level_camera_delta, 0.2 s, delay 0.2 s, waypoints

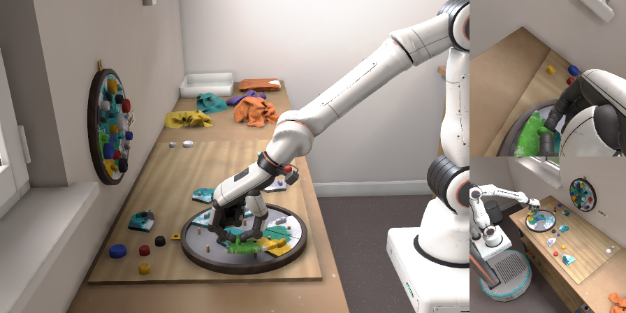R -18 609 978, 0 100 0, -100 0 3, 0, tips 24 52 154, 26 79 157, 9 61 97, -14 57 86, -29 54 77. Base. Camera 679, -2 37 93, 100 4 0

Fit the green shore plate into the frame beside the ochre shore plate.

R500510503500501500500t501513495i502488493m500500501r500500500l501500500 B500501500
